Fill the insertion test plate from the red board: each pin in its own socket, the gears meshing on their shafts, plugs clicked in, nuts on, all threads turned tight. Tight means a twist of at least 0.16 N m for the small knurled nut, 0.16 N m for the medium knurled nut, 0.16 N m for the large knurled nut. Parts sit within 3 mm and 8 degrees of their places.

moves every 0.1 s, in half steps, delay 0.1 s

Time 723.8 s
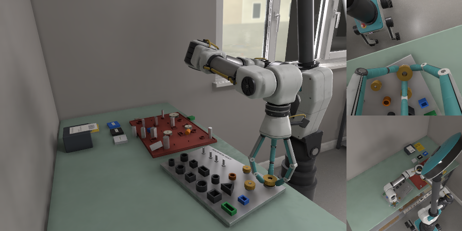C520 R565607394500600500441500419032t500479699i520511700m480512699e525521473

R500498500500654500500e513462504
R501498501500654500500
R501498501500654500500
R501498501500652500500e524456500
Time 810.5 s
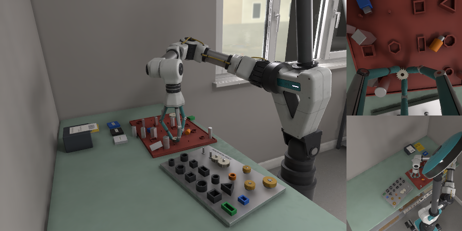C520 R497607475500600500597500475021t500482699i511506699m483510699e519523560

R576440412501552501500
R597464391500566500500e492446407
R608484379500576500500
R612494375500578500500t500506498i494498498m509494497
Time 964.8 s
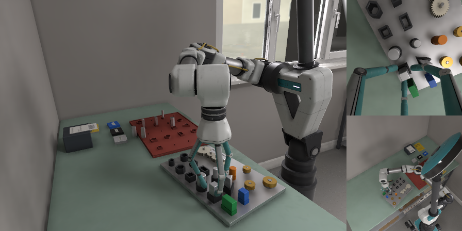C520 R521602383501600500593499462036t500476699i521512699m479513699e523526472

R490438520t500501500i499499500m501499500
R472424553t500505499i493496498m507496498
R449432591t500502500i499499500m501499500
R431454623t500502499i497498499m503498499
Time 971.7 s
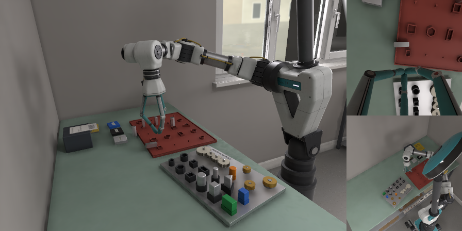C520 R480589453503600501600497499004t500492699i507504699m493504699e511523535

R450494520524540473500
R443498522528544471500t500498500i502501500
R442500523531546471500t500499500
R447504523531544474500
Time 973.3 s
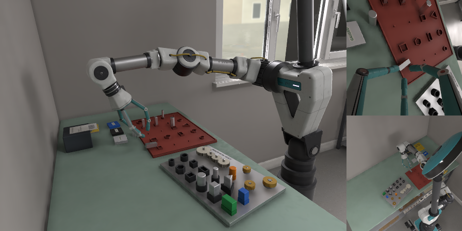C520 R464594463539589523582478448029t500479700i518510700m482510699e511531496

hold
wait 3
R510512504500502497500
R516528506
R520542510e489516530
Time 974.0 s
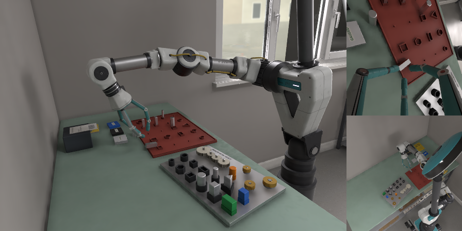C520 R464595463539589523582478448029t500479700i518510700m482510699e511531496

R522546511501502499500e488518535
R520544510500502500500e486522533
R519540509e487524529
R514526505e491522519
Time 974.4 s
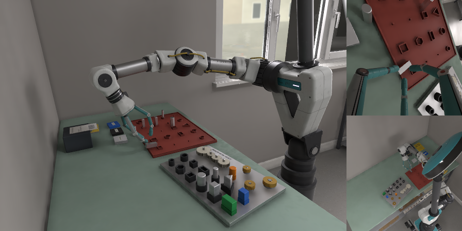C520 R466603464540589523581477447029t500479700i518510700m482510699e509533503

hold
hold
hold
hold
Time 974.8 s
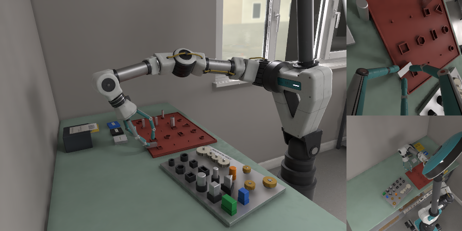C520 R467605465540589523581477447029t500479700i518510700m482510699e509534505

hold
R506500500
R506504500
R504508501
R504510501
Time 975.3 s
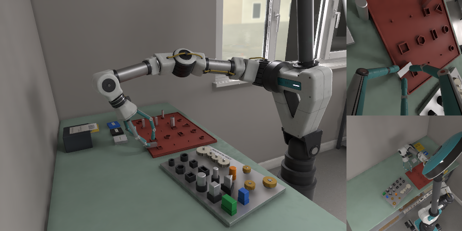C520 R468606465540589523581476447029t500479700i518510700m482510699e509534505

R504512501
R506512500
R504508498500500503500
R504504498
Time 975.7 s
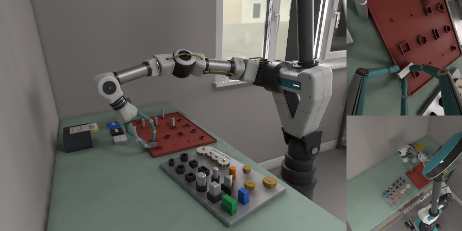C520 R468608465540589523581476447029t500479700i518510700m482510699e509534506

hold
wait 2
Rt500503500i497499500m502499500
Rt500505500i495498500m504498500
Rt500505500i495497500
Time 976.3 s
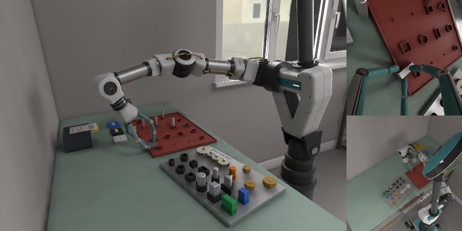C520 R468609465539589523582477447027t500480700i517510700m483510699e509534506

Rt500505500i496497500m504498500
Rt500505500i496497500m504498500
Rt500501500i500499500m504497500
Rt500504499i495497498m504497499
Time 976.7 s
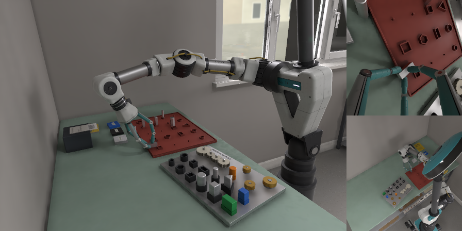C520 R468608465539589523582477447017t500486700i513508700m487508700e509534506

Rt500507497i491495496m507495497
Rt500506497i492496497m505496497
Ri494497498m506496497
Rt500505499m506495497
R503500500500500500500i496498499
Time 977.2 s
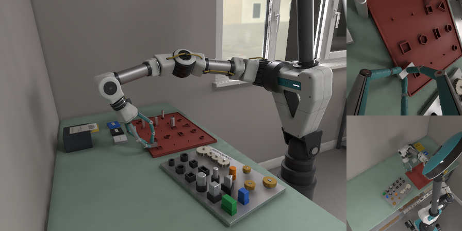C520 R468608465540589523582477447015t500487699i511506698m487508699e509534506

hold
Rt500506498i494497499m507494497
hold
R504496501t500507497i492496498m509492496
R503484500m510492496
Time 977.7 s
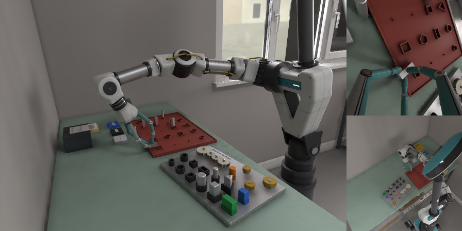C520 R468608465540589523581477447015t500487699i511507699m487508699e509535506

R503468500
R503450500t500508497i492495497m511491495
R504440498t500506498i499499499m509492496
R506440500t500506498i503501501m508490496
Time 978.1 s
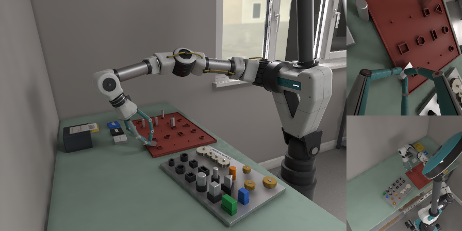C520 R468604465540589523582477447010t500488698i505503697m488509699e509533506

R506446500
R503464500i501501501
R503478500i496497498m508491496
Rt500504500i499499500m505494498
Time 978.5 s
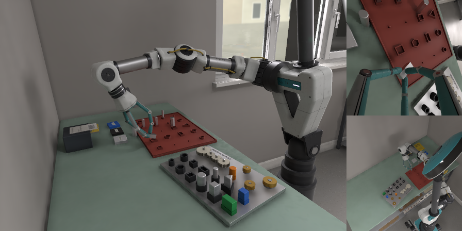C520 R468597465540589522581477447011t500487698i507505698m488508699e510529506

Rt500504499m505493497
Rt500506498m506492497
Rt500505498i499500499m505493497
R506494500
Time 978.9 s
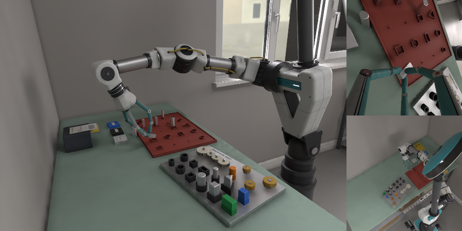C520 R468596465540589523582477447011t500487699i507504698m488508699e510529505

R505474497499498499500t500506498i498499499m507492497
R509454492496496499500t500507498
R524446473479482497500
R541454451461468495500m507491497
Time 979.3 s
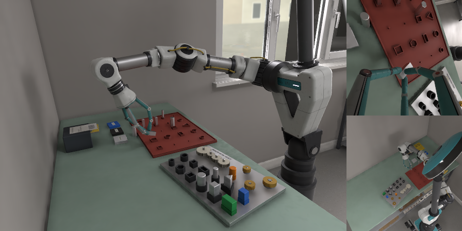C520 R468592464540589522582476448010t500487699i506503697m488508699e510528505

R554470433446454495500
R562482421439448496500i498499499m508491496
R566490417435444498500t500508498i497498499m510490496e494494561
R567494415435444501500t500509497i495497498m511489495e495502560
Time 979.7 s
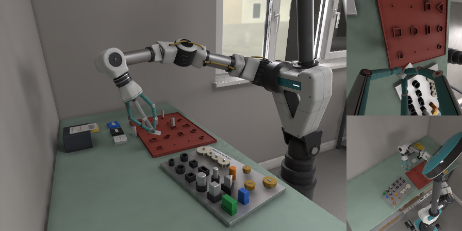C520 R475588453539592507590464477010t500487699i505503697m488508699e511524512

R567494415434444502500t500510497e495510557
R567496415432444507500
R567498415434444511500m511488495
R566498414433444515500
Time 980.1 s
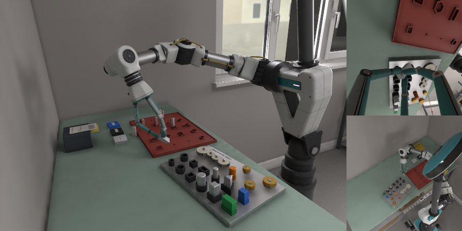C520 R485588439538592486592465518009t500487699i504503696m488508699e510523522

R566498414433444518500
R566498414433446521500i497498499m511489495
R565498416435446525500
R565500416435448528500
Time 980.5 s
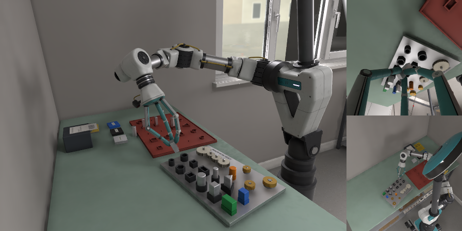C520 R494588424536587466583487554009t500487699i504503697m488508699e509529529

R565508418438452530500
R559520424444458530500i498499500m511488495
R545536444457470524500
R530546463473480516500e494552510
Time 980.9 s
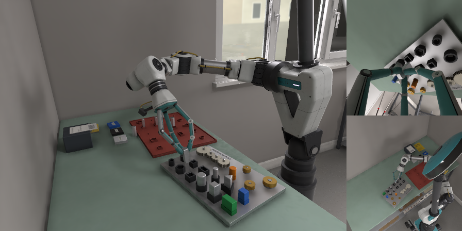C520 R503590411534579448566520573009t500487699i504503697m488508699e507538533

R516538482485490508500t499506498i502501501m507491497e496534507
hold
Rt499507498m509491496
hold
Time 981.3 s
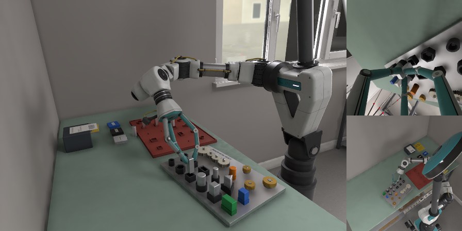C520 R506595407533576443560530574010t500487699i506504698m487508699e507543534

hold
hold
hold
R501498499500498500500
R501500499500496500500
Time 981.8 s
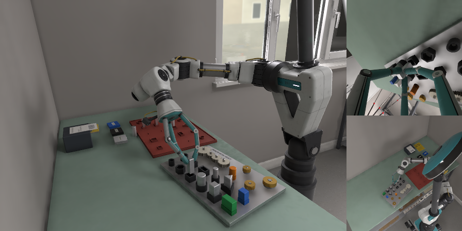C520 R506595407533575443560530574010t500487699i506504698m488508699e507544534

R503500497
R503500497499494501500
R503500497500494503500i499500499m508490496
R503500497500494503500
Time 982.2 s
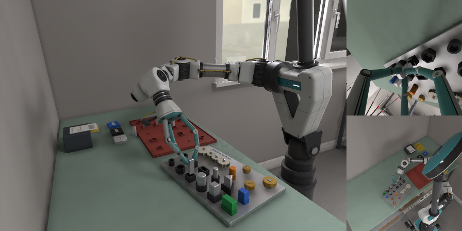C520 R506596407534575444558530576010t500487699i506504698m488508699e507544533

R501502499500494503500
R501502499499494501500
R501502499499494501500
hold
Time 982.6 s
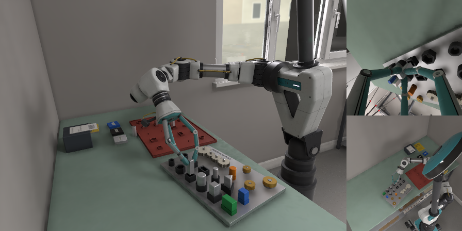C520 R506596407535576445555531578010t500487699i506504697m488508699e506545532

R503504497500496500500
R503508497
R503512497
R501514499
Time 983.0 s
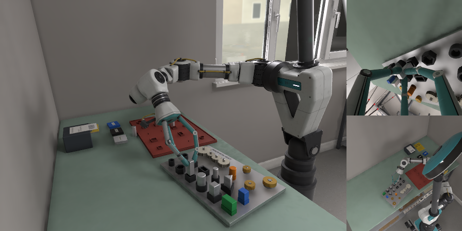C520 R506597407536575445553531579010t500487699i506504697m488508699e506546532

R503512500
R503514500
R504512498
R503512500
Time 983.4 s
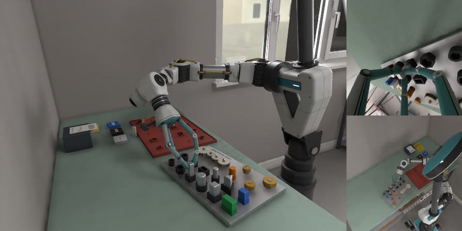C520 R506600407537575446553531579010t500487699i506504697m488508699e506547532

R503512500
R503514500
R504514498
R504512498
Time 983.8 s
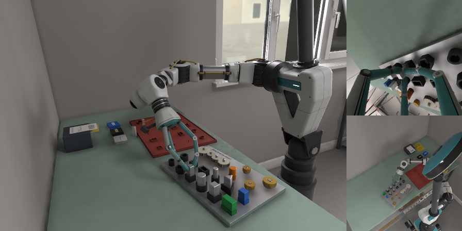C520 R506602407537575445553531579010t500487699i506504697m488508699e506548532

R504508498
hold
R504506498501500501500t499508497i498498500m511490495
Rt499509497i497497499m512489495
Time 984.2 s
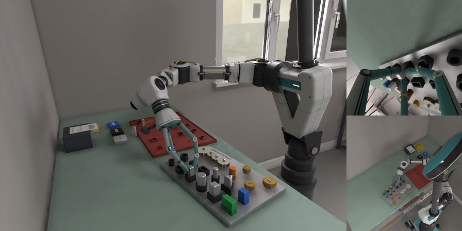C520 R506603407536575445553531579010t500487699i506504697m487507699e506549532

R501498499500500500500t499510497i496497499
R503498497500500500500
Rt499509497m511490495
Rt499509497
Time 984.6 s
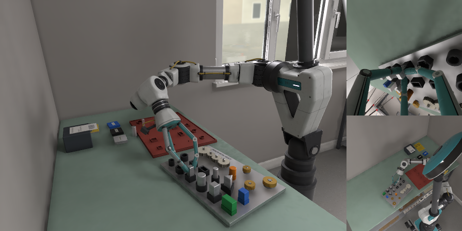C520 R505603407536575445553531579010t500487699i506503697m488507699e506549532

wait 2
Rt499508498i497497499m510491496
Rt500503499i499499499m504496498
Rt500499500i501500500m499500500
Rt500499500i501501500m499500500
Rt500498500i502501500m499501500
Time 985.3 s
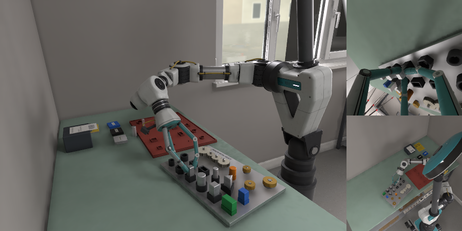C520 R506603407536575445553531579013t500485699i506504697m486508699e506549532

Rt500498500i503502500m498501500
Rt500498500
Rt500499500
R503496500m501499500
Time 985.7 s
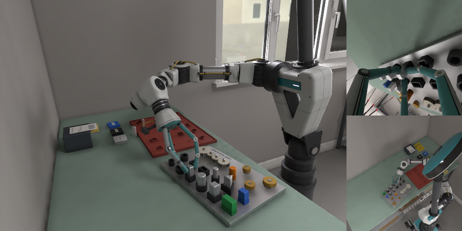C520 R506603407536575445553531579018t500483699i509505697m485509699e506549532

R503478500
R503456500501500501500i504502501
R501424501t500499500i505503502m499500500
R497404506t500498500i506503502m498501500
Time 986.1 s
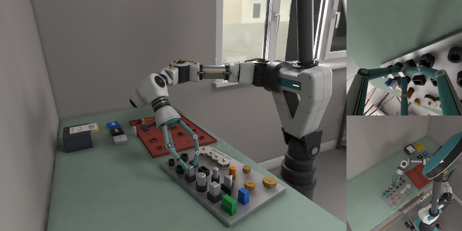C520 R506599407536576445553531579019t500483699i511507698m486509699e506548532

R477408538507500507500t500495500i506504501m495503500
R452430581515498510500i505503500
R429456616522498514500i503502500e516446552
R416476637525498517500e518454558
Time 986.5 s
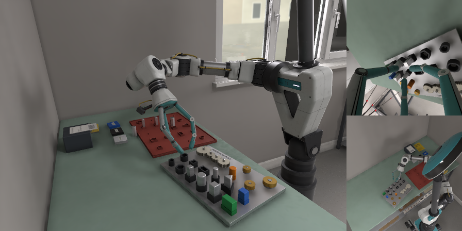C520 R501587414534579449552530580031t500478699i518511699m481511699e507540534

R413488642528498520500
R412492644528500520500
R411494645528500520500
R411496645528498520500
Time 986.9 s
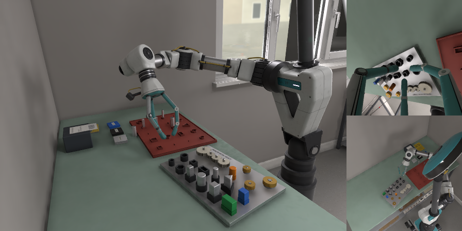C520 R487586437526588460549523584032t500478699i519511699m481511699e510533543

R411494645531498519500
R412494644531498519500e516472530
R412494644531498519500e516474527
R412494644530498521500e517474529
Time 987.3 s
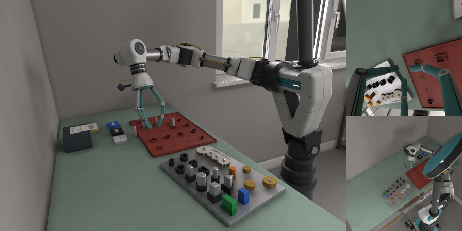C520 R470586463516596476546514588032t500478699i519511699m481511699e513528551

R412496644528498520500e513482525
R412498644528500520500e514482523
R416504637528500520500
R422512629527500518500
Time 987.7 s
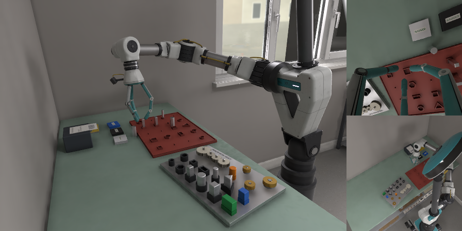C520 R457586484507599489545507589032t500478699i519511699m481511699e515526555

R442528598522498514500
R463544563
R482540529
R495526512
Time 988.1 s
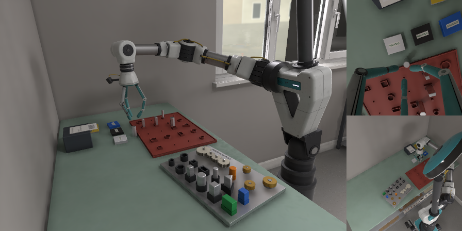C520 R448591500501600499544500590032t500478699i519511699m481511699e517525557

hold
hold
R504498498
hold
hold
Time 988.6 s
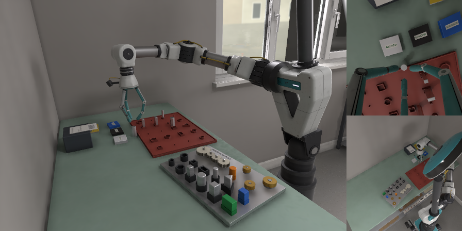C520 R447593501500600500544500590032t500478699i519511699m481511699e517527558

hold
R503496497
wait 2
R503514497500502500500
R503532497
R503546497
R501550499
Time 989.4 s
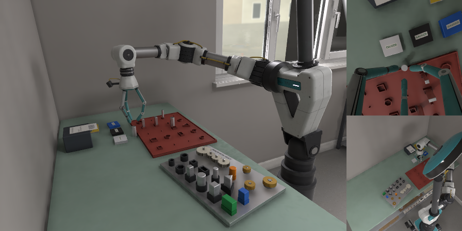C520 R447595501500600500544500590032t500478699i519511699m481511699e516528558

R503548500
R503542500
R503530500
hold
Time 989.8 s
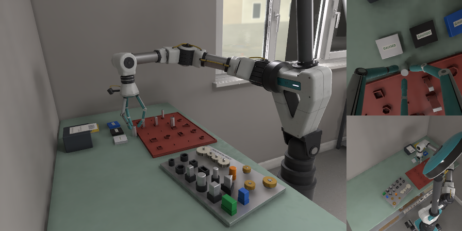C520 R447604501500600500545500589032t500478699i519511699m481511699e516532559

hold
Rt500502500i499499500m501499500
Rt500504500i497498500m503498500
hold
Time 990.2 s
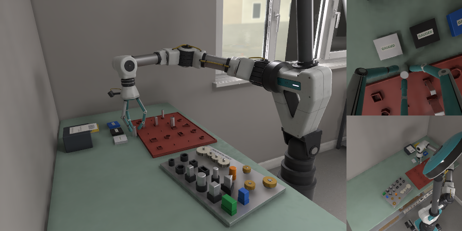C520 R447605501500600500545500589030t500479699i518511699m481511699e516532559

Rt500504500i497498500m503498500
Rt500504500i497498500m503498500
Rt500504500i497498500m503498500
Rt500504500i497498500m503498500
